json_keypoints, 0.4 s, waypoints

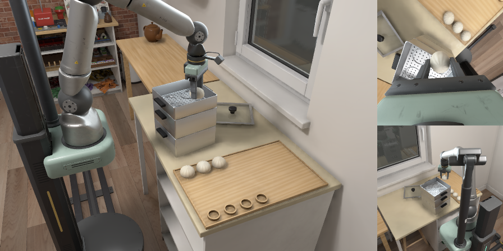R 468 -85 285, 1 0 -100, -70 -72 -1, 49. Base. Camera 52 -1066 837, 30 78 -55, 93 -37 -1
{"arm": {"points": [467.0, -84.3, 404.8, 492.3, -59.9, 285.1, 444.3, -109.2, 284.6]}, "base": [0.0, 0.0, 0.000]}

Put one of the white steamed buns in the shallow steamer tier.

{"arm": {"points": [420.0, -32.8, 397.9, 443.9, -8.4, 278.0, 398.2, -58.5, 277.9]}}
